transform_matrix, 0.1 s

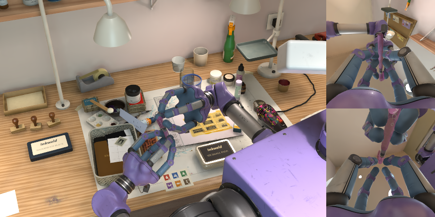R 582 3 1068, -23 93 28, -71 -35 61, 22, tips 0 -24 178, 22 1 178, 0 18 178, -19 0 178. L 580 0 966, 26 -92 29, 71 -2 -70, 15, tips 0 19 176, 16 -3 176, 2 -16 177, -17 2 177. Camera -270 502 1946, 66 -38 -65, -51 -86 -1
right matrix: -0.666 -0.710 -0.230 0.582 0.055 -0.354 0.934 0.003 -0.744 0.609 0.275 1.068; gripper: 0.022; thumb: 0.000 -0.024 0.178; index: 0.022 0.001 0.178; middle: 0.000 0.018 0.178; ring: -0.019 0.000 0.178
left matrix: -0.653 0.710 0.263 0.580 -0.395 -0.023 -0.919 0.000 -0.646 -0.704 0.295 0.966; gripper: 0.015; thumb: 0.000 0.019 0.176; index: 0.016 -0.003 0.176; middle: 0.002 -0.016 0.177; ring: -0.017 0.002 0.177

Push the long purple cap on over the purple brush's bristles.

right matrix: -0.667 -0.709 -0.229 0.582 0.035 -0.337 0.941 0.004 -0.744 0.620 0.250 1.067; gripper: 0.031; thumb: 0.000 -0.026 0.179; index: 0.026 -0.001 0.179; middle: 0.000 0.025 0.180; ring: -0.026 0.000 0.179
left matrix: -0.654 0.709 0.263 0.580 -0.395 -0.023 -0.919 0.000 -0.646 -0.704 0.295 0.966; gripper: 0.000; thumb: 0.002 -0.001 0.163; index: -0.004 0.014 0.163; middle: -0.014 0.006 0.161; ring: 0.008 -0.014 0.160
